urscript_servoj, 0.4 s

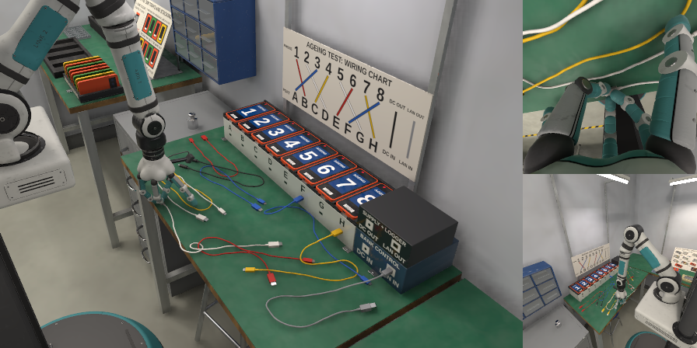R joints -3 37 136 -1 7 160, 389 18 16, 0 0 -100, -91 -42 1, 6, tips 0 -12 144, 102 -33 138, 7 5 142, -7 11 145, -102 -33 138. Torso joints 737. Base. Camera 81 -1090 861, 42 71 -57, 86 -51 -1
servoj([-0.0549, 0.6381, 2.3801, -0.0183, 0.1274, 2.7843])
rq_move(246)
set_thumb([0.000, -0.012, 0.144])
set_index([0.102, -0.033, 0.138])
set_middle([0.007, 0.005, 0.142])
set_ring([-0.007, 0.011, 0.145])
set_little([-0.102, -0.033, 0.138])
set_torso([0.737])
set_base([0.000, 0.000, 0.0000])

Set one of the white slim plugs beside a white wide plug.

servoj([-0.0539, 0.6435, 2.3793, -0.0057, 0.1234, 2.7697])
rq_move(207)
set_thumb([0.000, -0.020, 0.147])
set_index([0.112, -0.036, 0.129])
set_middle([0.016, 0.024, 0.149])
set_ring([-0.013, 0.017, 0.147])
set_little([-0.113, -0.036, 0.129])
set_base([0.000, 0.000, -0.0001])
